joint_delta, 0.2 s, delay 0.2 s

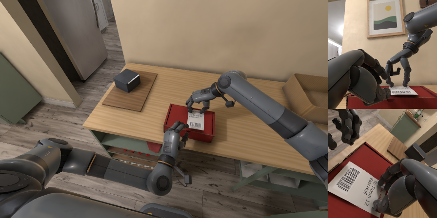R joints 49 42 -48 92 87 -67 -41, 576 -50 887, 0 0 -100, 6 100 0, 32, tips 17 23 124, 26 71 124, 6 71 125, -13 40 67. L joints 29 41 -91 108 -71 -83 146, 439 -10 904, 80 -44 -41, -57 -35 -74, 18, tips 17 -30 123, 25 -64 125, 6 -64 125, -13 -40 66. Torso joints 658. Base. Head 12 50. Camera 123 16 1409, 63 13 -77, 21 -98 0

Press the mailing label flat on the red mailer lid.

R497495496491499502496502t499499501i500500499m500503501r500500501 L503526500522502507482507t500505500i500496500m500495500r500500500 B500500500
